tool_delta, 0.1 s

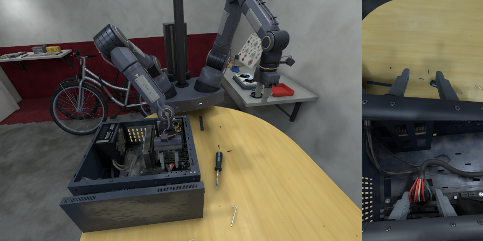R -73 567 478, 3 91 -42, -100 0 -8, 47. L 330 361 660, 0 100 -1, 7 -1 -100, 50. Base. Camera 633, -3 58 81, 100 5 0

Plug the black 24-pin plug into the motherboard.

R502500503500500500495 L500503501500500500500 B500500500
